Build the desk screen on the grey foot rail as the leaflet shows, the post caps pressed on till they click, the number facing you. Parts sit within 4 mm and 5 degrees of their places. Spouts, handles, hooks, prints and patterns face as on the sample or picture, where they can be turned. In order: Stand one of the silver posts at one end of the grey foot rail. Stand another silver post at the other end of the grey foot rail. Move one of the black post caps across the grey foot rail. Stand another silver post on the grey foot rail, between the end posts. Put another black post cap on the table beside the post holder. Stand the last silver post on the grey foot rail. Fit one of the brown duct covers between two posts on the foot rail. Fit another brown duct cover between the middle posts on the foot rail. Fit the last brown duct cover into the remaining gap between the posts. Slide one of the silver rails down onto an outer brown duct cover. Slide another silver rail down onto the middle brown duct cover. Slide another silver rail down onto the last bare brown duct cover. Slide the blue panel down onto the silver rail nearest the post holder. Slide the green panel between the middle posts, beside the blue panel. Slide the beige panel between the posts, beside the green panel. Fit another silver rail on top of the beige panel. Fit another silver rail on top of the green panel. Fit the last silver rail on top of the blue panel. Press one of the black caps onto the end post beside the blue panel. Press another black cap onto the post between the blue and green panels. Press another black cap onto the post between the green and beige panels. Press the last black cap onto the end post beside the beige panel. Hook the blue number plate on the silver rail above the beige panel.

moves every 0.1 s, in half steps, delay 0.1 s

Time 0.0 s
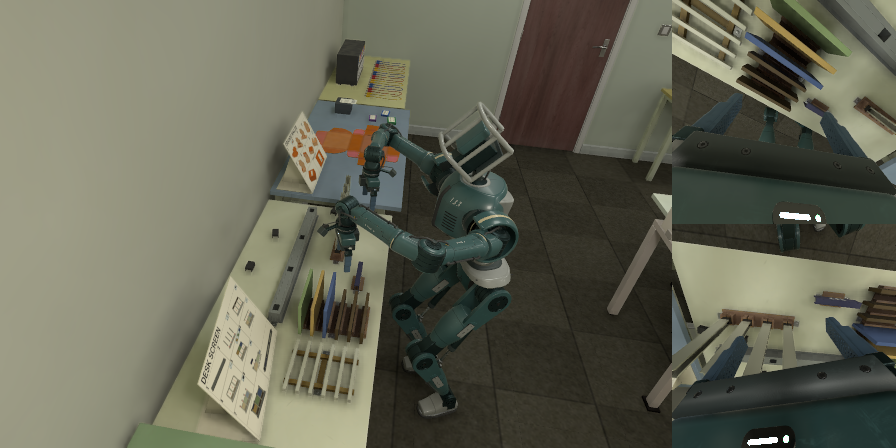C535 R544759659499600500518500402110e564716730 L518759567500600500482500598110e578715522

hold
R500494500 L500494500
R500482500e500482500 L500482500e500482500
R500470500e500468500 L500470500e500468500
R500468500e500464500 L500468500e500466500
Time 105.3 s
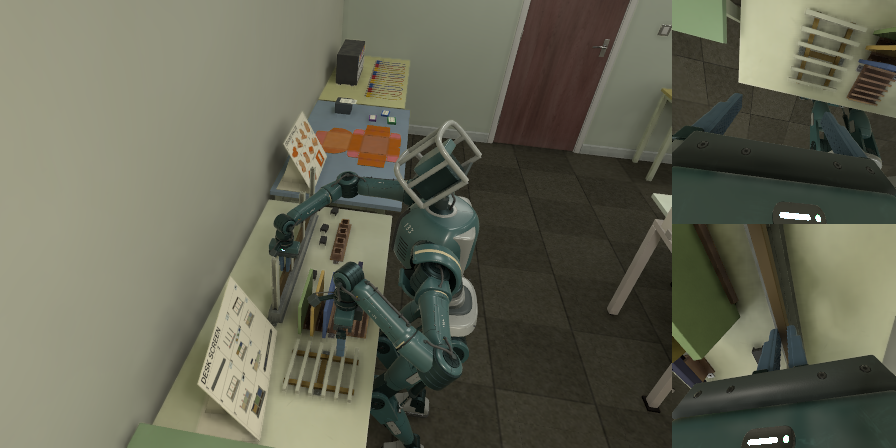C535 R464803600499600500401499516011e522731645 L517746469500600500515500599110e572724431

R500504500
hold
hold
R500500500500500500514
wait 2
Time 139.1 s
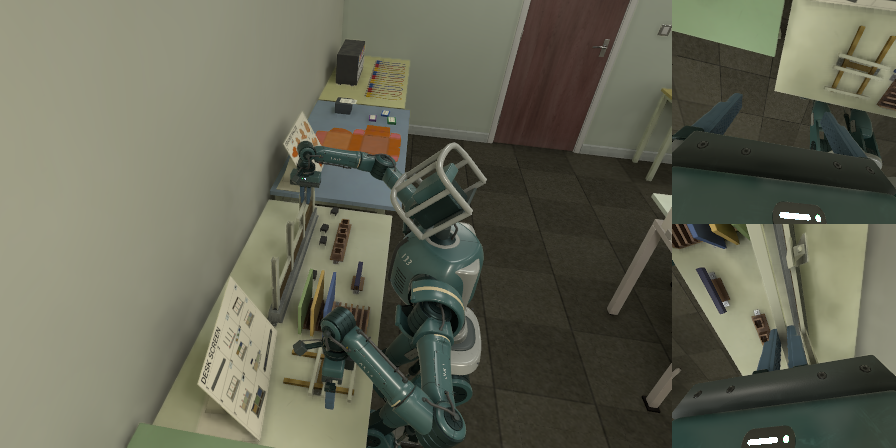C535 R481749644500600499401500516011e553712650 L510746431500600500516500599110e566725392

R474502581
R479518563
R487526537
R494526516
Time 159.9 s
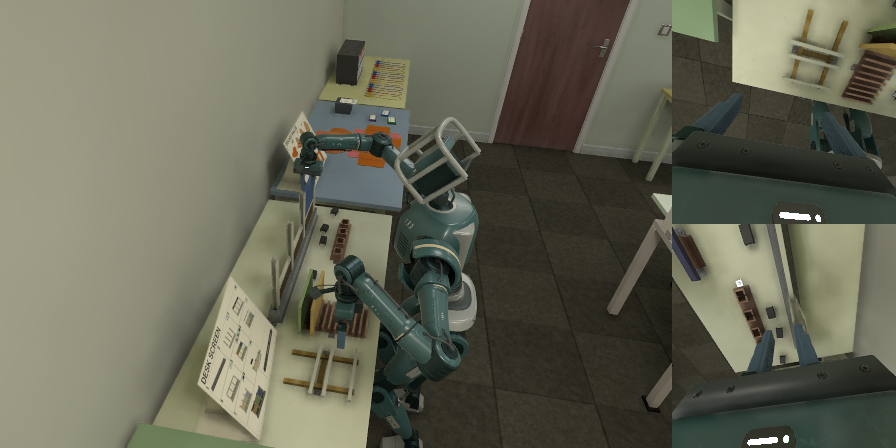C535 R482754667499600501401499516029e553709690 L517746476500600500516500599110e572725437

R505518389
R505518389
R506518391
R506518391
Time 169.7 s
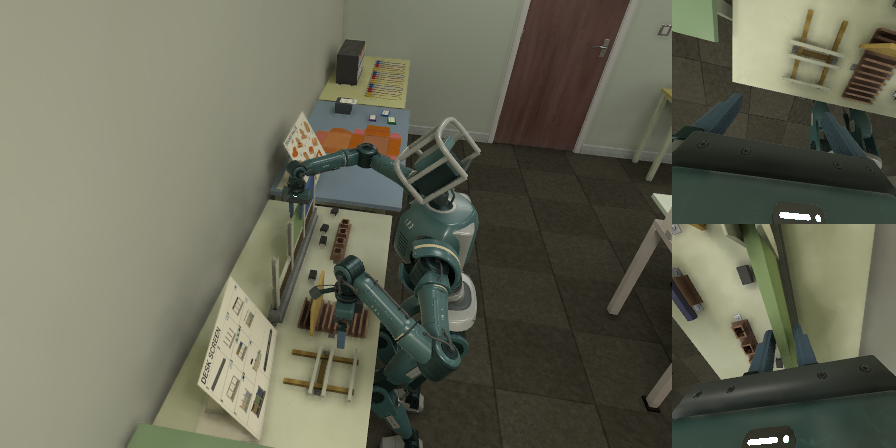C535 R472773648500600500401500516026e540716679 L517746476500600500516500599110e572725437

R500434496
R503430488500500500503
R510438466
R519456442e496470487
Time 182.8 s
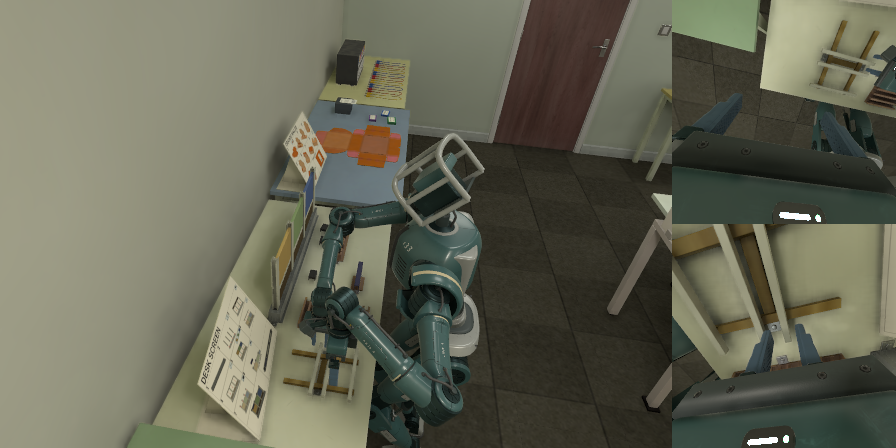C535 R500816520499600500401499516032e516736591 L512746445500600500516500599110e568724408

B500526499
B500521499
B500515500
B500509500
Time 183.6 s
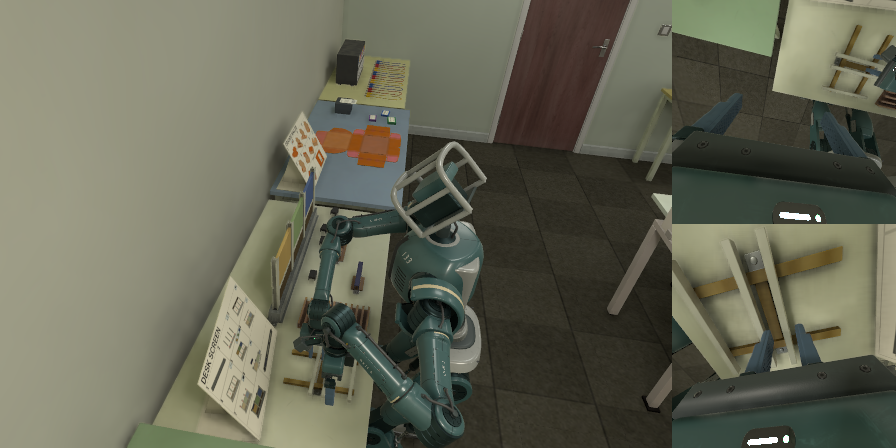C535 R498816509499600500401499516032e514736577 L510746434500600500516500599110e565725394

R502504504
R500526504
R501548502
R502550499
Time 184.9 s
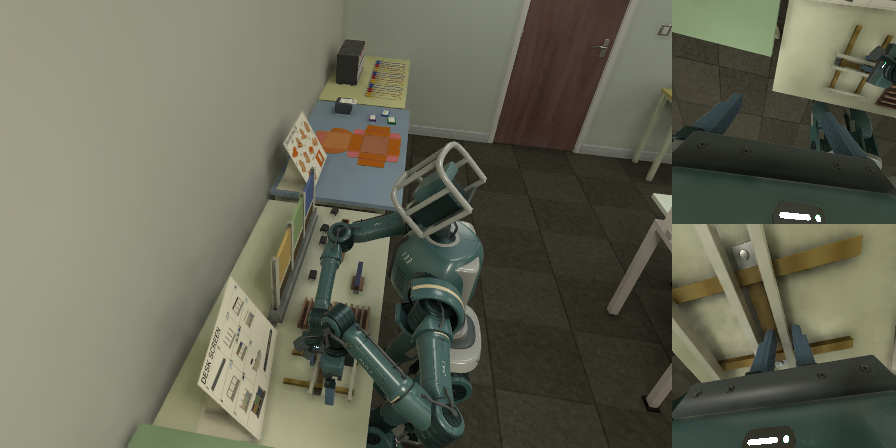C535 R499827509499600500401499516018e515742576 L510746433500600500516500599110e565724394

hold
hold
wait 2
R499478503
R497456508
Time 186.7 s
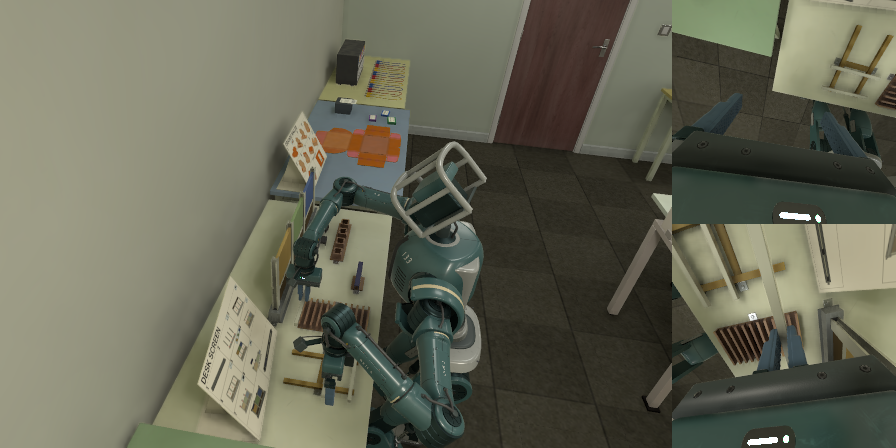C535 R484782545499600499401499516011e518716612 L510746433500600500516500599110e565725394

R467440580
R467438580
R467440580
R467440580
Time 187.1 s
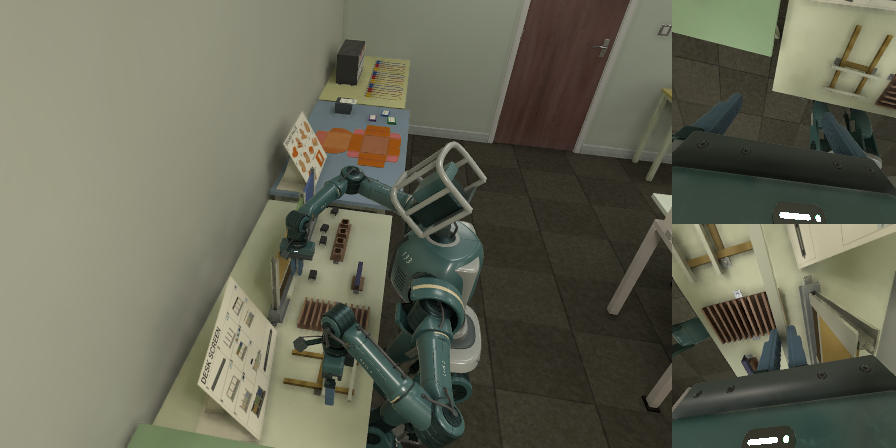C535 R477769563499600499401499516011e524711622 L510746433500600500516500599110e565725394

R467442580
R467444583e521476521
R467454583
R468464577
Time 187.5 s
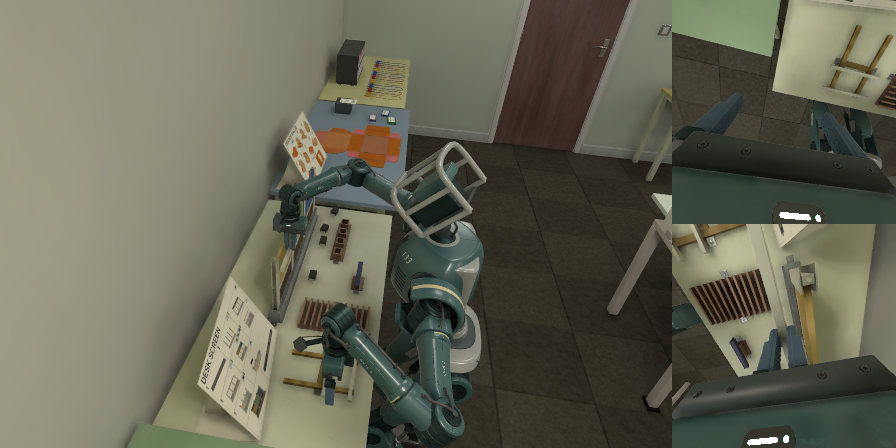C535 R470756581499600499401499516011e529706628 L510746433500600500516500599110e565725394

R472482567
R478502551
R488518530
R495524513
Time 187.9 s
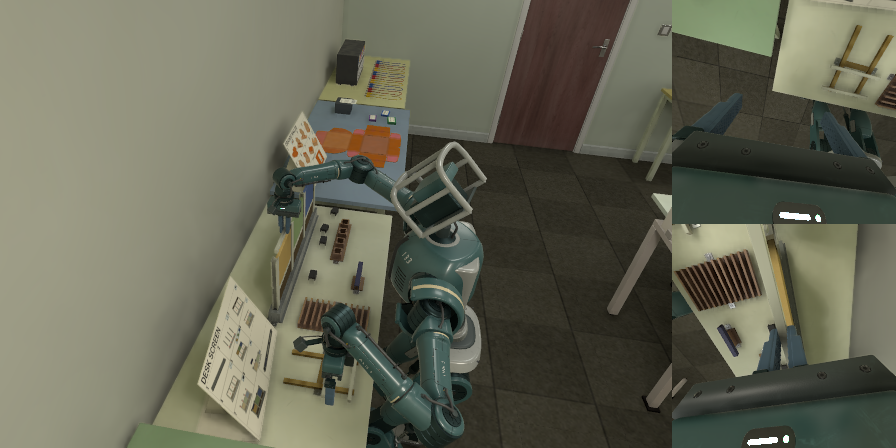C535 R465752595499600499401499516011e531706631 L510746433500600500516500599110e565725394

R500516504
hold
hold
hold
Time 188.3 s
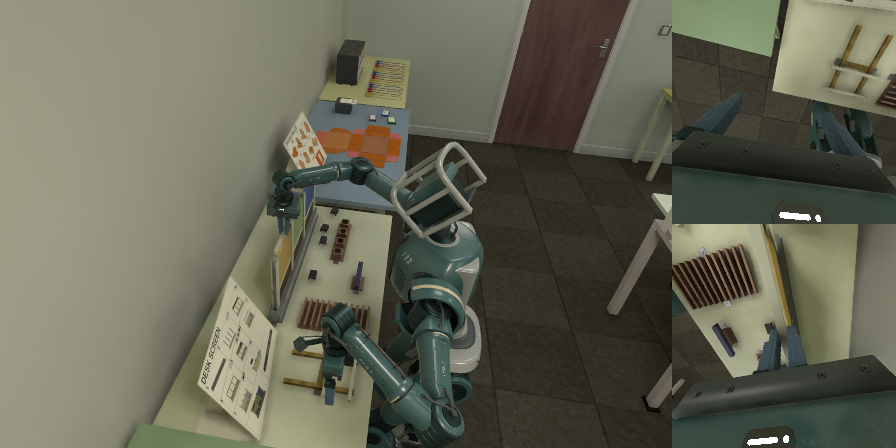C535 R464755597499600500401499516011e531707632 L510746433500600500516500599110e565725394

hold
R499500498
hold
R499500498
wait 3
R500502500
R499506503
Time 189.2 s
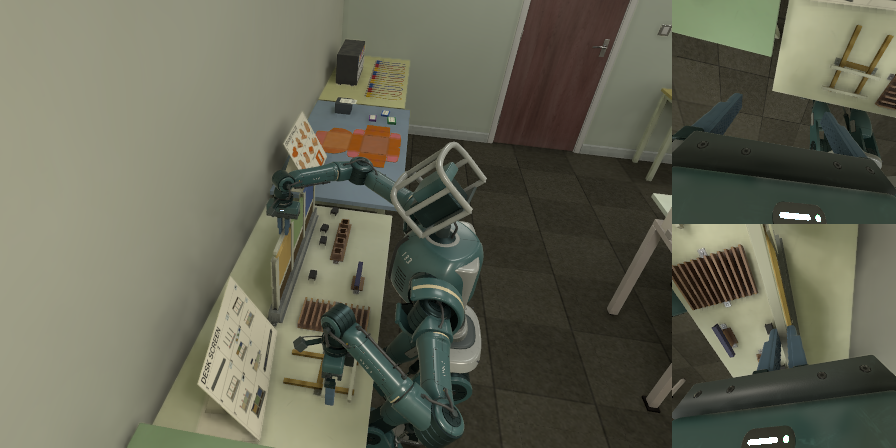C535 R464755597499600500401499516011e531707631 L510746433500600500516500599110e565725394

R499510503
R501512502
R500512500
R500512500
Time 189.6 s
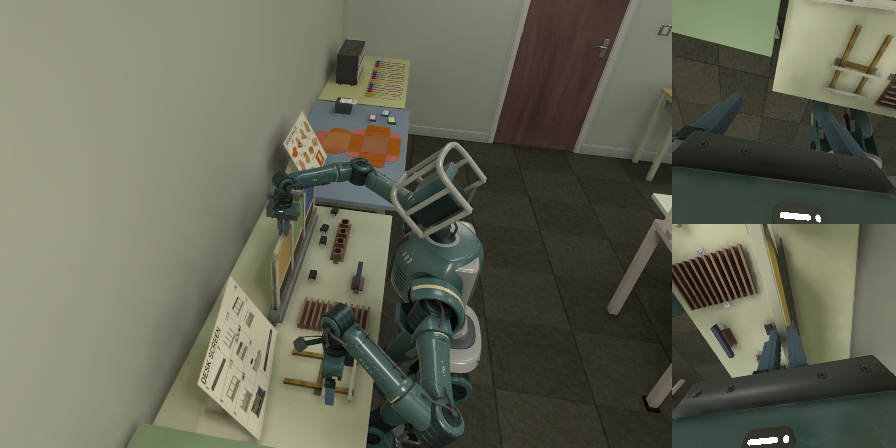C535 R464757597499600500401499516011e531708632 L510746433500600500516500599110e565725394

R500510500
R500510500
R500510500
R500512500
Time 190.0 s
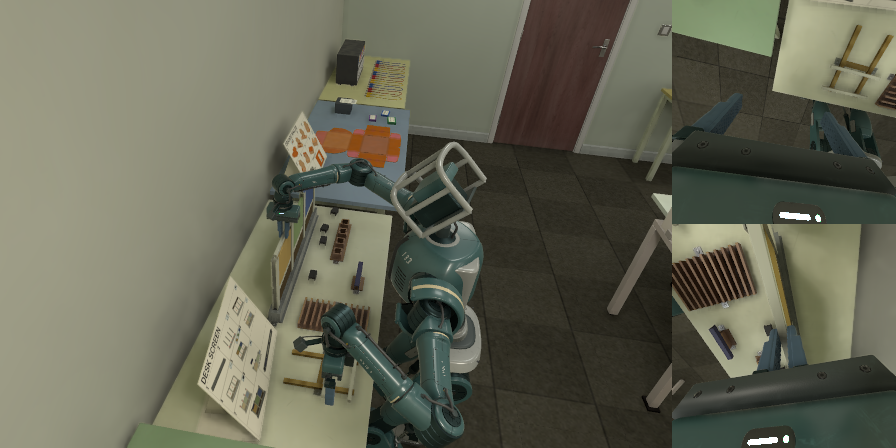C535 R464760597499600500401499516011e531709632 L510746433500600500516500599110e565725394

R500512500
R502512499
R502510499
hold
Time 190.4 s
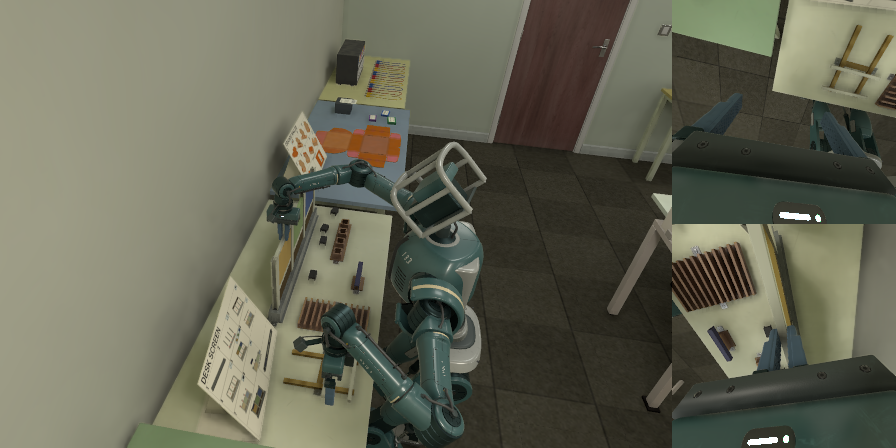C535 R464762597499600500401499516011e531710632 L510746433500600500516500599110e565725394

R500500500
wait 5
R499500498500500500514
hold
hold
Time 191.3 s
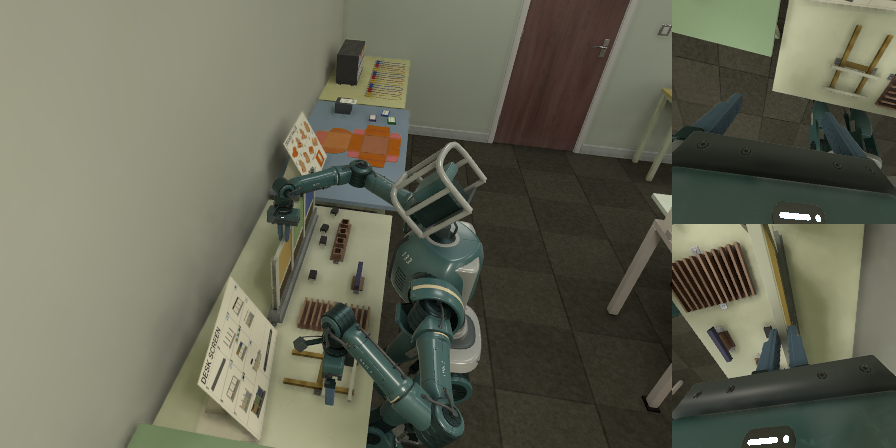C535 R464763597499600500401499516017e531711632 L510746433500600500516500599110e565725394

hold
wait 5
R499500503
hold
hold
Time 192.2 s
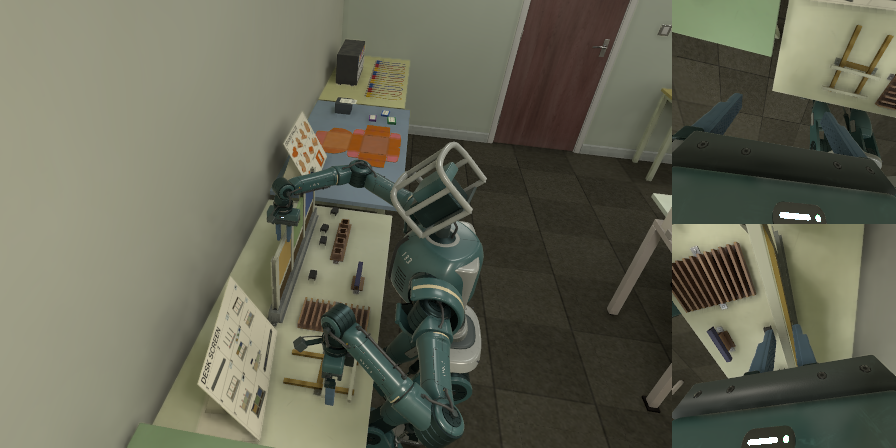C535 R464763597499600500401499516025e530711632 L510746433500600500516500599110e565725394

hold
R502478499
R503458496
R509452482
R517462465500500500507
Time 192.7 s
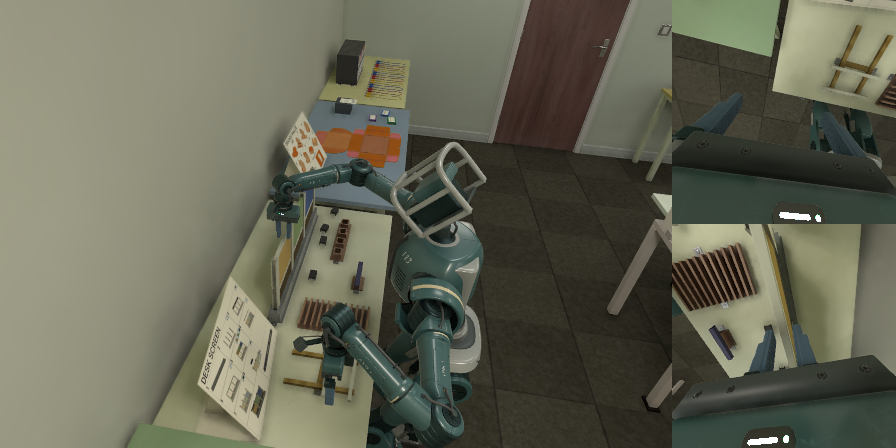C535 R464758597499600500401499516025e531709632 L510746434500600500516500599110e565725394

R529486444
R537510425
R542530416
R543544415
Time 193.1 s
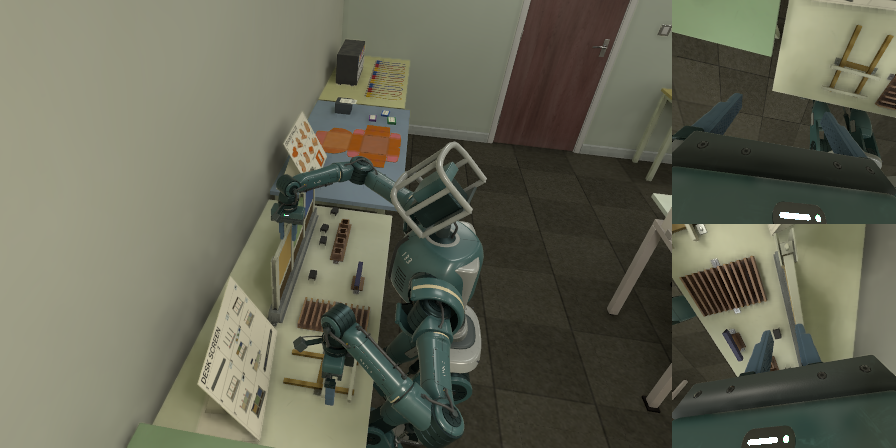C535 R470755585499600500401499516032e530707630 L510746433500600500516500599110e565725394

R543552415
R542554417
R542556417
R541556418e476514463
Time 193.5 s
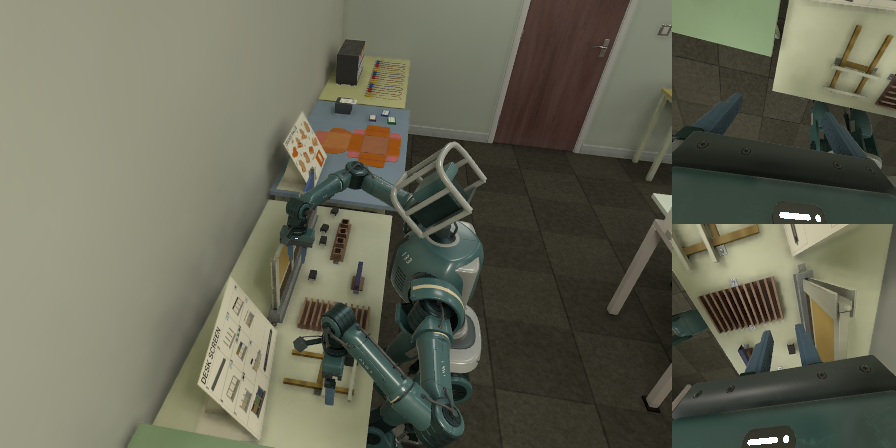C535 R479765567499600500401499516032e526710626 L510746433500600500516500599110e565725394

R541556418e475512457
R541556418
R541556420
R541558420
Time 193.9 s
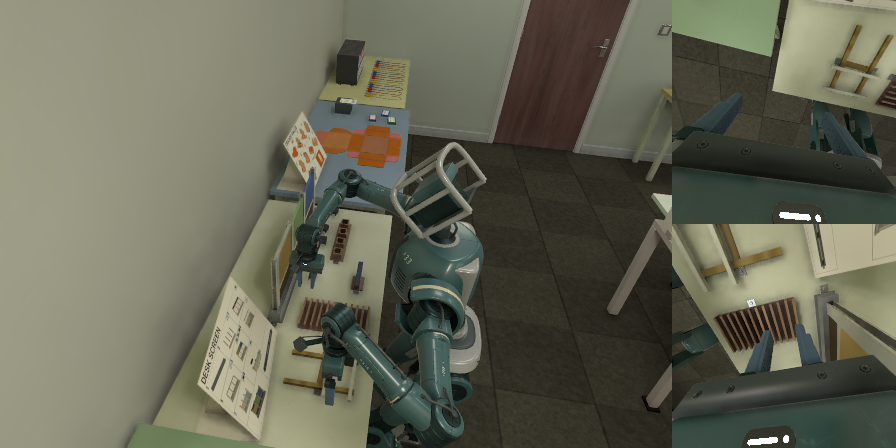C535 R488778549499600500401499516032e520713616 L510746433500600500516500599110e565725394

R541558418
R541558418
R540560421
R539562424
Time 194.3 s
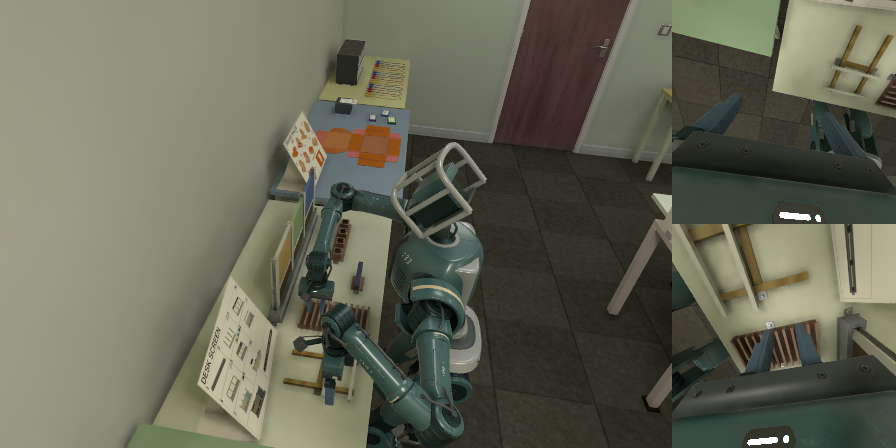C535 R497791531499600500401499516032e515720602 L510746433500600500516500599110e565725394

R538566426
R537570429
R533578435
R526582448
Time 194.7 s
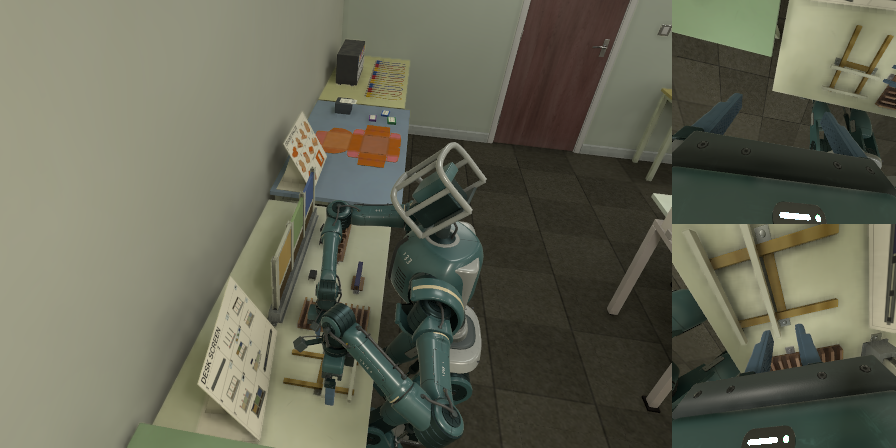C535 R505805515499600500401499516032e513729586 L510746433500600500516500599110e565725394

R516578468
R508570485
R503552496
R500534500
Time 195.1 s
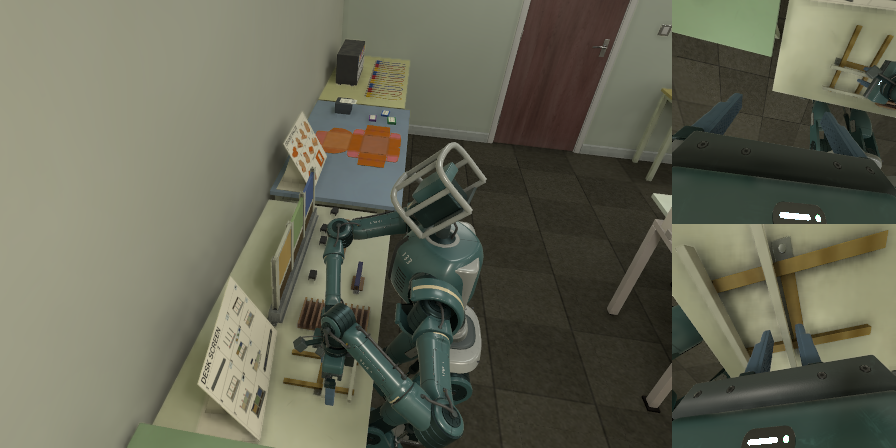C535 R509822507499600500401499516032e515740576 L510746433500600500516500599110e565725394

R498516501
hold
R500500500
hold
R500500500500500500468
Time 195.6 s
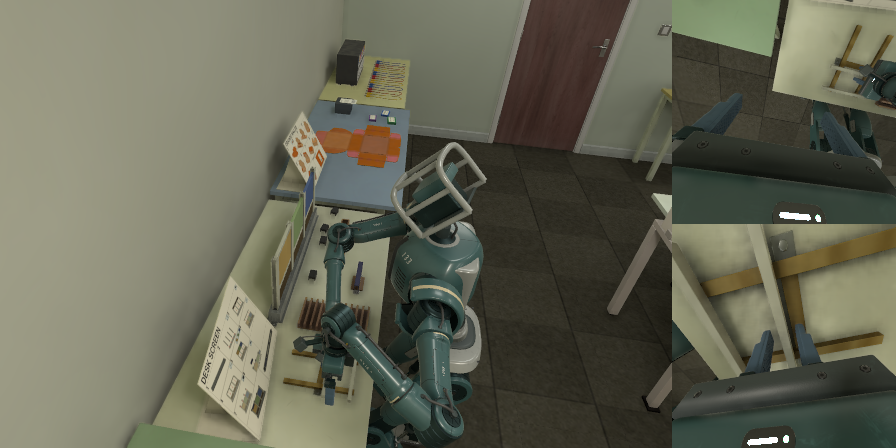C535 R509827507499600500401499516032e515742576 L510746433500600500516500599110e565725394

hold
hold
hold
hold
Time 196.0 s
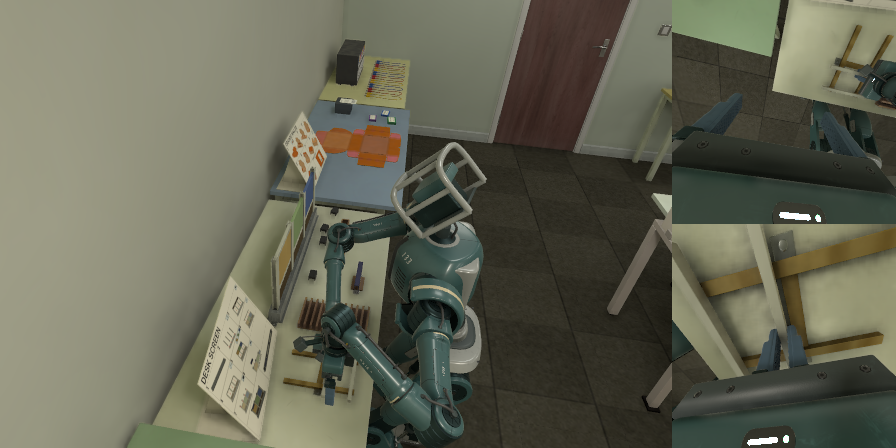C535 R509827507499600500401499516011e515742576 L510746433500600500516500599110e565725394

hold
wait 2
R499476503
R496452511
R491432533
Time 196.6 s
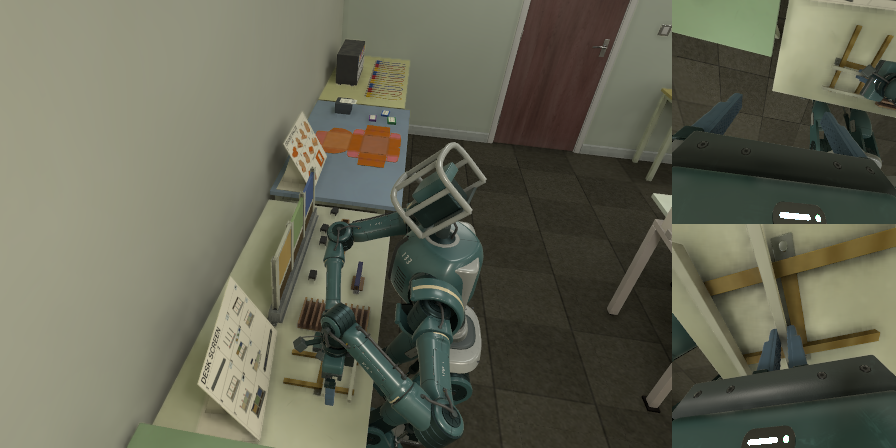C535 R509823507499600500401499516011e515741576 L510746433500600500516500599110e565725394

R488422553
R481422571
R480430583
R476438589
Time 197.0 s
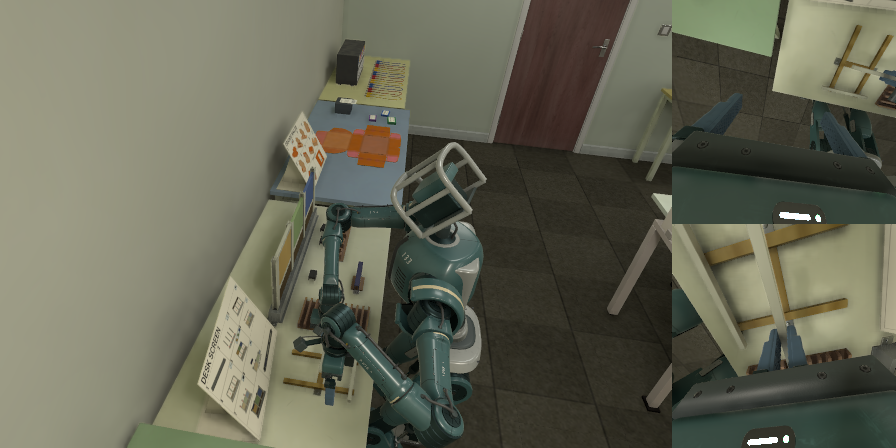C535 R506807520498600499401499516011e513731589 L510746433500600500516500599110e565725394

R476444594
R475448596
R474450599e531462587
R473452597e536466585
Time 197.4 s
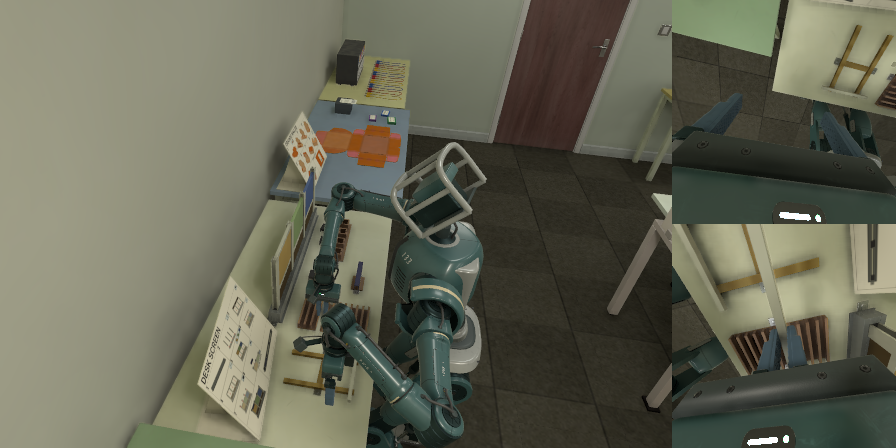C535 R500795540499600499401499516011e517722609 L510746433500600500516500599110e565725394

R473454597e542468578
R474456599
R476456598
R475452596
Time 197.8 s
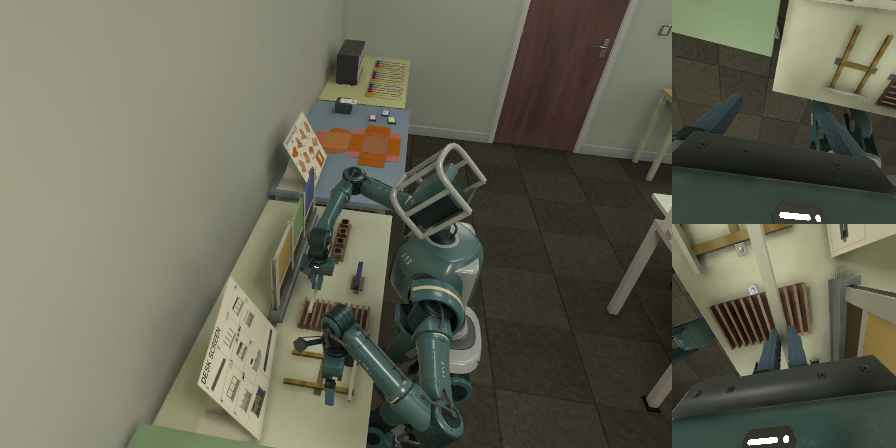C535 R495785562499600499401499516011e526715627 L510746433500600500516500599110e565725394

R474454599
R473454600
R473454600
R474454599e544484536
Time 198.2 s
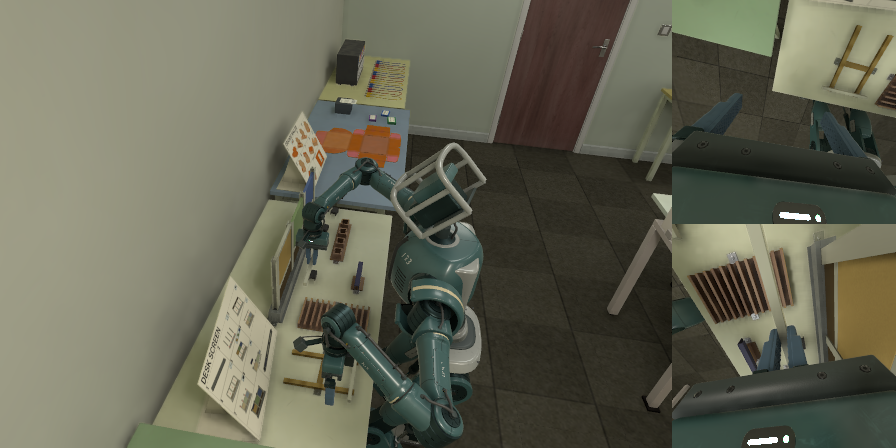C535 R489774584499600499401499516011e537712640 L510746433500600500516500599110e565725394

R476454598
R474454599
R474456599
R474454599
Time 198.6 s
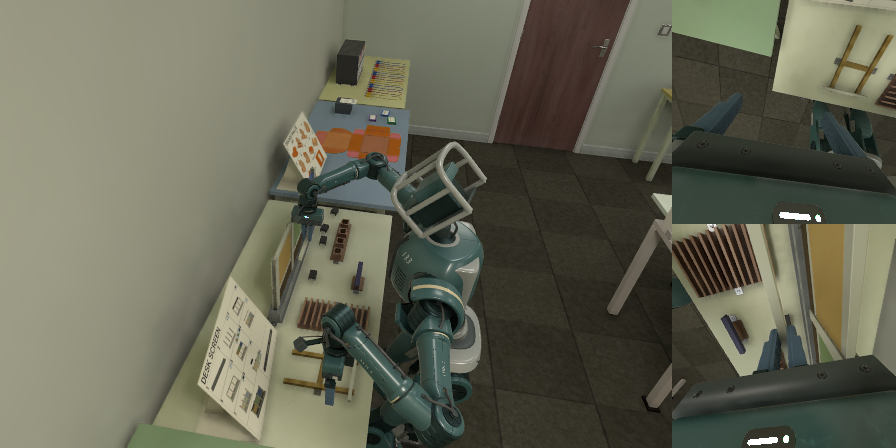C535 R484764605499600499401499516011e546710647 L510746433500600500516500599110e565725394

R473454597
R474456599
R473460602
R473468602e496488495
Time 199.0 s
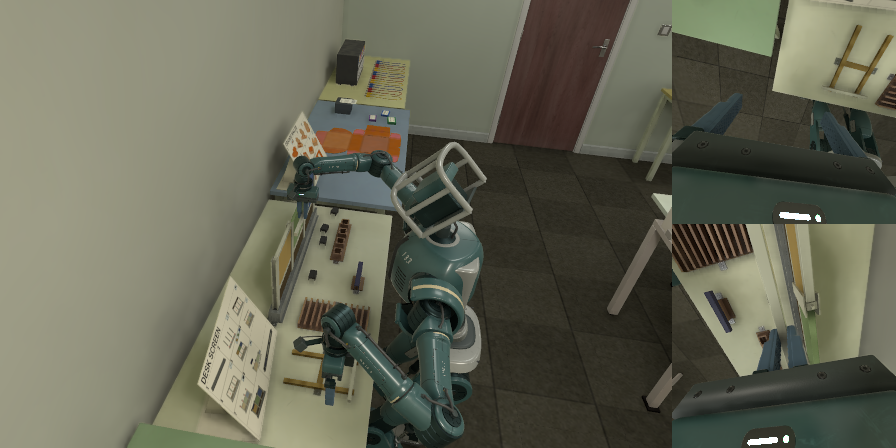C535 R479755627499600499401499516011e550709649 L510746433500600500516500599110e565725394

R473476597e491488491
R476494585
R481512567
R489524541
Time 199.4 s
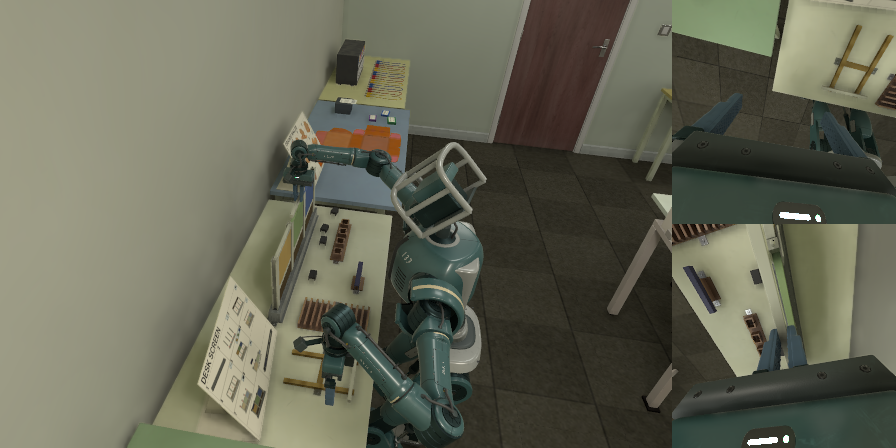C535 R474751647499600499401500516011e549707648 L510746433500600500516500599110e565725394

R495526518
R498518505
hold
hold
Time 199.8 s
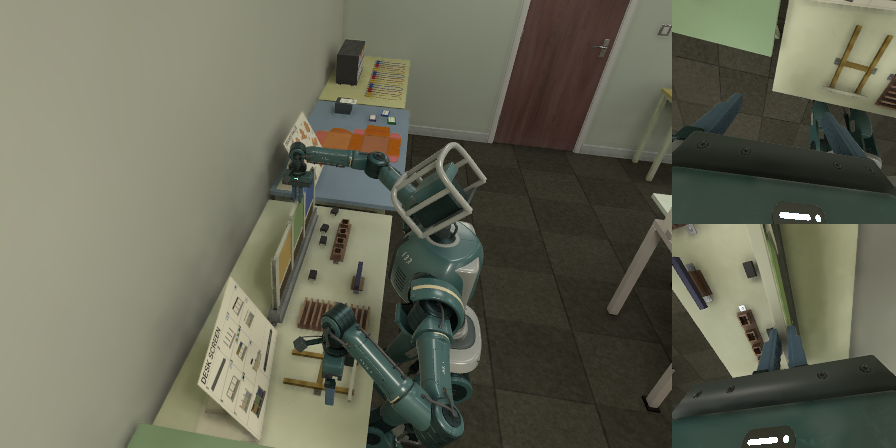C535 R473756651499600500401499516011e548709648 L510746433500600500516500599110e565725394

hold
R500502500
R500506500
R500510500
R500510500
R500510500
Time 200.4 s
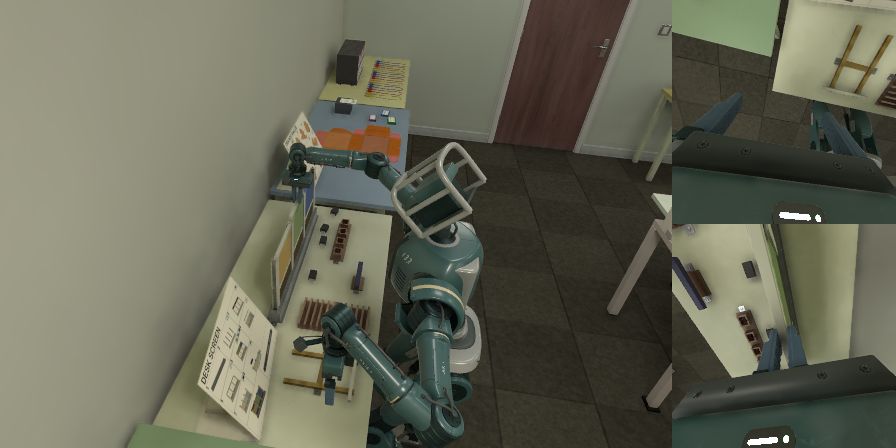C535 R473757651499600500401499516011e548710648 L510746433500600500516500599110e565725394

R500512500
R500512500
R500512500
R502510499
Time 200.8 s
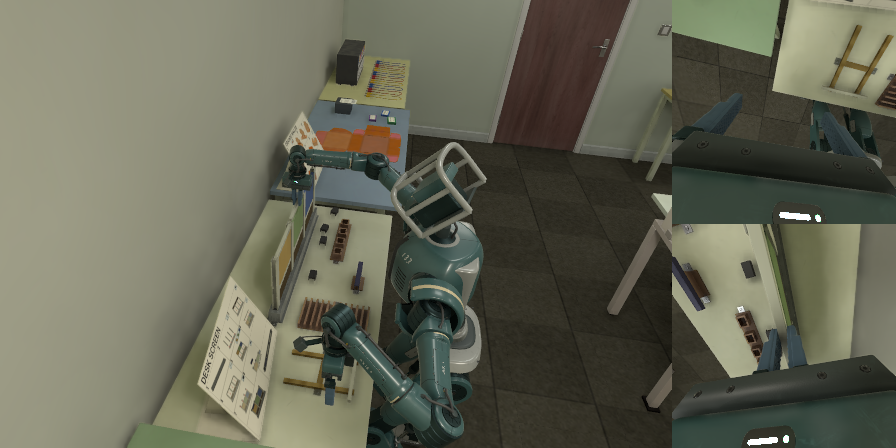C535 R473759651499600500401499516011e548711648 L510746433500600500516500599110e565725394

R502510499
R500510500
R500512500
R500510500
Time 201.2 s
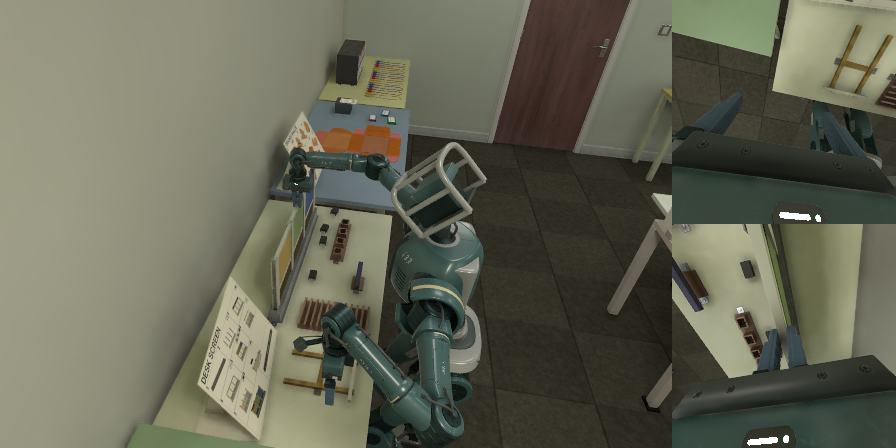C535 R473762651499600500401499516011e548712648 L510746433500600500516500599110e565725394

R500506500
hold
hold
R500500500500500500514
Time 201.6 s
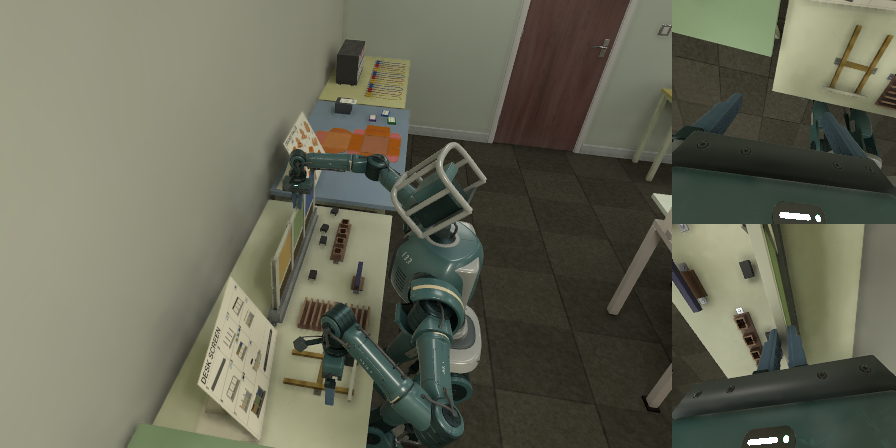C535 R473763651499600500401499516011e548712649 L510746433500600500516500599110e565725394

hold
hold
hold
hold
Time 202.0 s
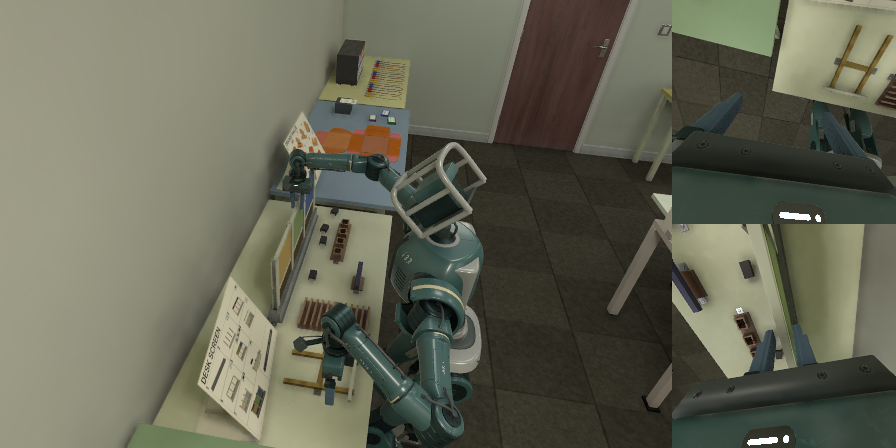C535 R473763651499600500401499516025e548712649 L510746433500600500516500599110e565725394

hold
R500478500
R500456496
R507448479
R517454461500500500507
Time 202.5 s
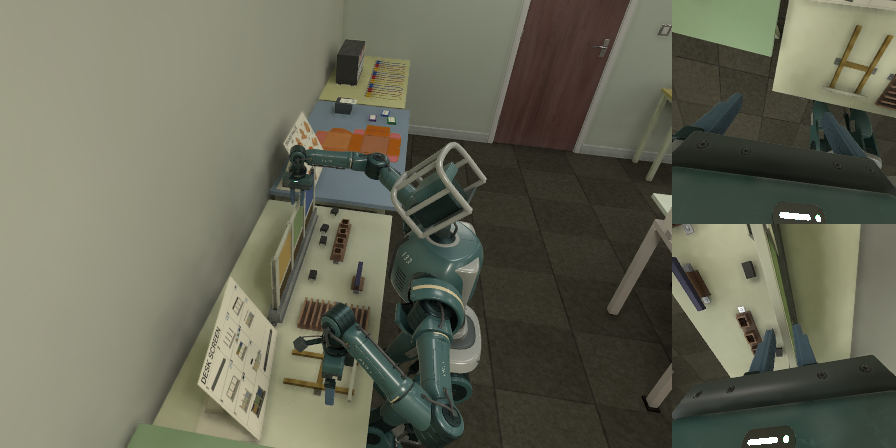C535 R473757650499600500401499516025e548711648 L510746433500600500516500599110e565725394

R527472436
R534494413
R538514404e519498511
R539526401e512498507
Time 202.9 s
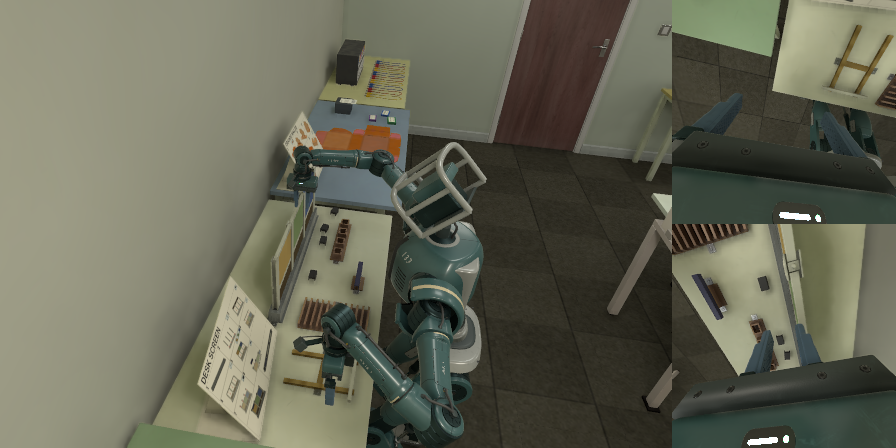C535 R479753635499600500401499516032e552708650 L510746433500600500516500599110e565725394

R538534404
R538538404
R538540404
R536540405
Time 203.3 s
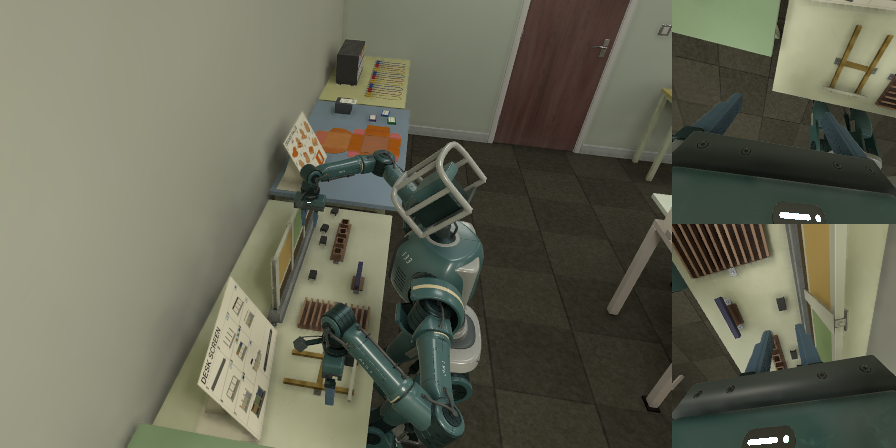C535 R487760614499600500401499516032e553709651 L510746434500600500516500599110e565725394

R536542405
R536542405e467500478
R537540407e463500473
R536538405e459500471
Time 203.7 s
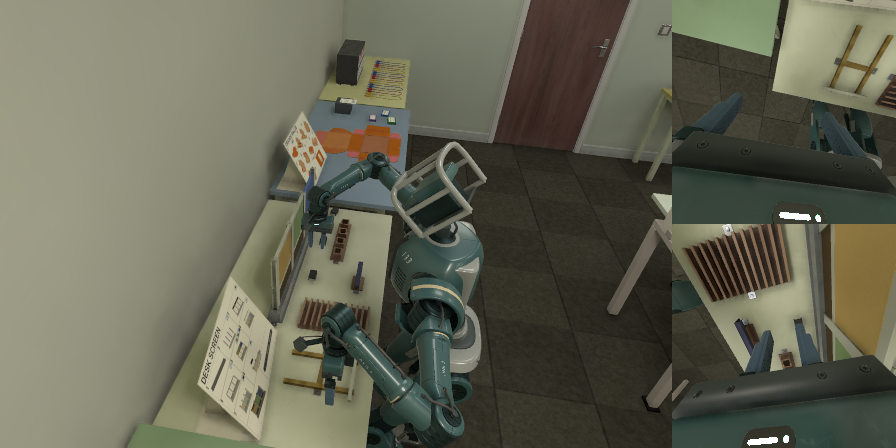C535 R495769593499600500401499516032e548710648 L510746434500600500516500599110e565725394

R536540405
R537540407
R537540407
R538540404
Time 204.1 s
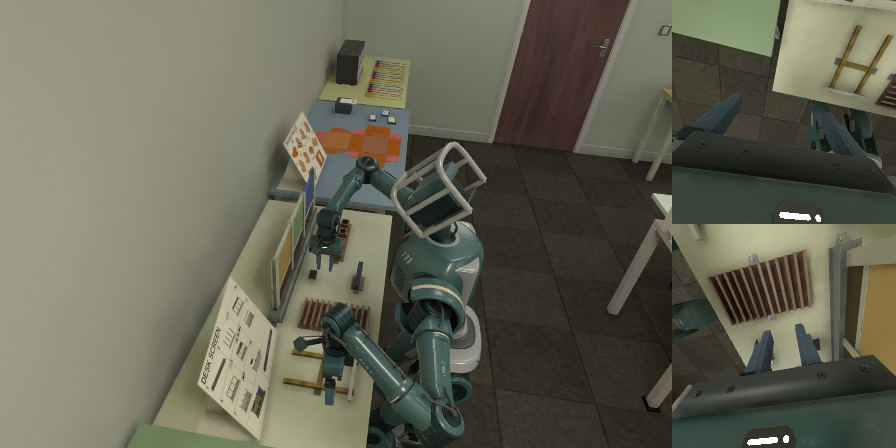C535 R503778572499600500401499516032e538711640 L510746433500600500516500599110e565725394

R538542404
R537540407
R537540407e448518420
R537540407e452518410
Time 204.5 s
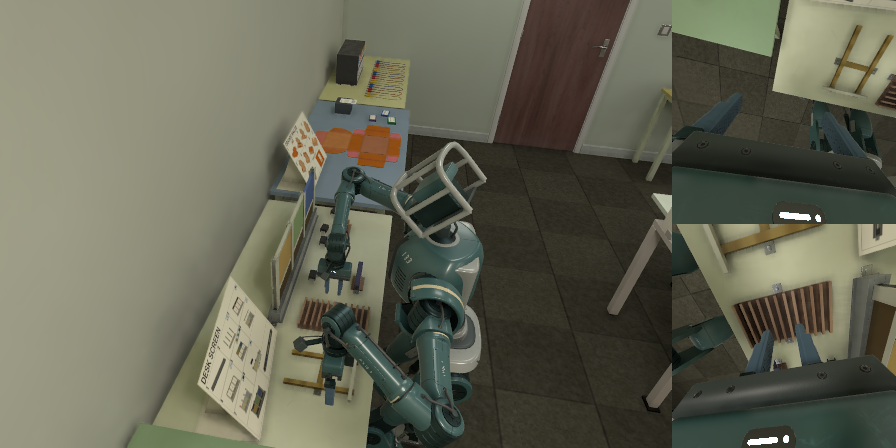C535 R511787551499600500401499516032e525715626 L510746433500600500516500599110e565725394

R536540405e458524407
R536542405e465532404
R535544408e473534402
R536546409e479536401
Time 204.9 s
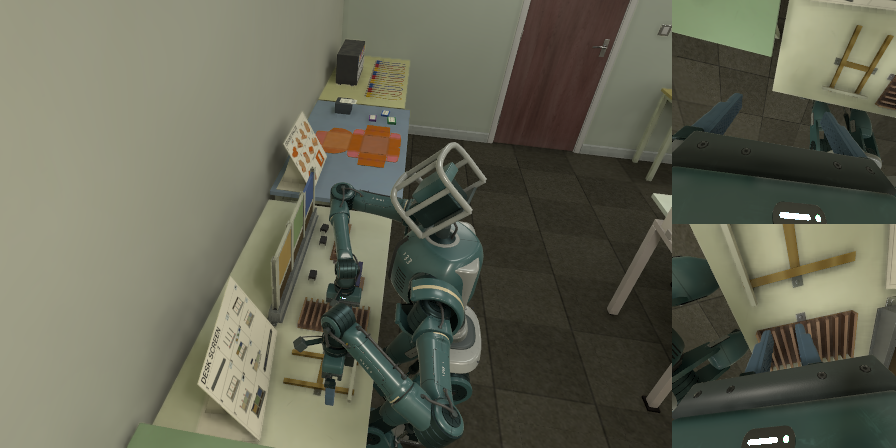C535 R519796530499600500401499516032e516720605 L510746433500600500516500599110e565725394

R535550412
R534558415
R531566421
R526572434
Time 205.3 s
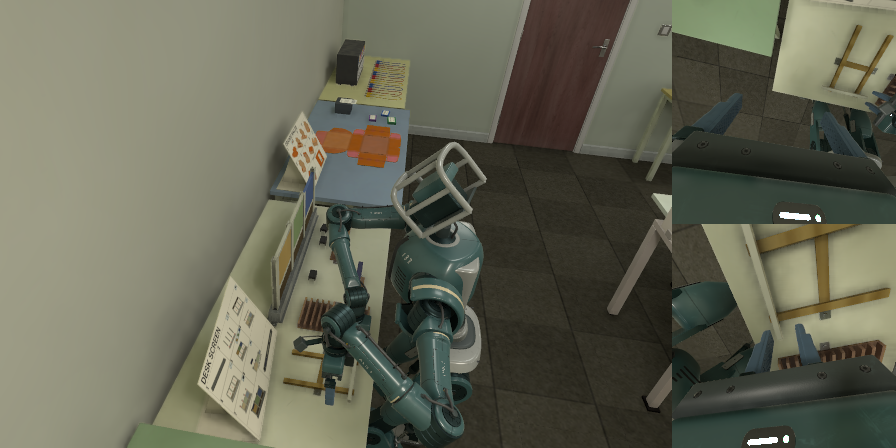C535 R527808511499600500401499516032e513729584 L510746433500600500516500599110e565725394

R516574459
R507568481
R502552495e510542493
R500536500e510544506
